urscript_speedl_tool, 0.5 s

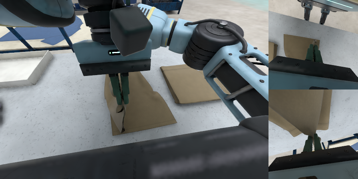R -104 323 471, -15 90 41, -98 -9 -16, 8. L -28 184 104, 4 94 -35, -99 -1 -13, 4. Base. Head -8 55. Camera 411, 0 82 57, 100 0 0

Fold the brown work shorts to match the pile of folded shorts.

speedl(in_tool([0.000, 0.000, 0.000, 0.00, 0.00, 0.00]), a=5) # right
rq_move(236) # right
speedl(in_tool([0.000, 0.000, 0.000, 0.00, 0.00, 0.00]), a=5) # left
rq_move(255) # left
set_base([0.000, 0.000, -0.002])
set_head([0.00, 0.00])
